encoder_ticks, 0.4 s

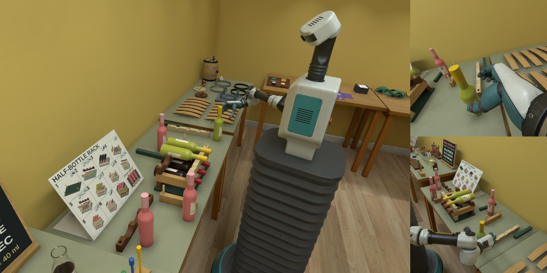R joints 25 47 54 106 -65 -20, 518 -453 180, 17 78 -61, 99 -11 12, 77, tips 15 1 124, 21 93 126, 4 93 126, -13 93 122, -28 95 107. Torso joints 441. Base. Camera -90 1071 902, 38 -79 -48, -88 -47 7
2328,2587,2664,3249,1313,1818,77,15,1,124,21,93,126,4,93,126,-13,93,122,-28,95,107,441,0,0,2048

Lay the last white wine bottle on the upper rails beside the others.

2331,2590,2538,3352,1323,1838,77,15,1,124,21,93,126,4,93,126,-13,93,122,-28,95,107,441,0,0,2048
